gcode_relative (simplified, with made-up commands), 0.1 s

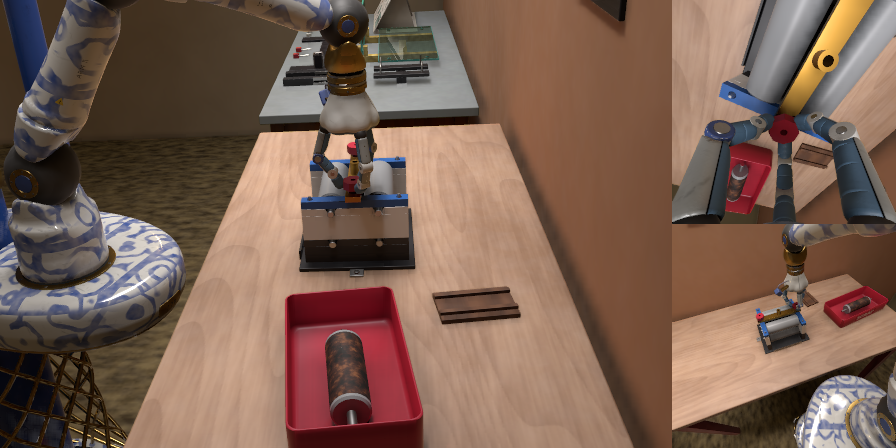R 493 214 151, 1 0 -100, 96 29 1, 26, tips 0 -21 145, 17 11 146, -18 12 146. Base. Camera 934 -810 627, -38 81 -44, 92 39 -6

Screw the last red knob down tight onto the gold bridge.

G91 G1 X0.0 Y0.0 Z0.0 A-0.1 B0.1 C-11.7 S22.7
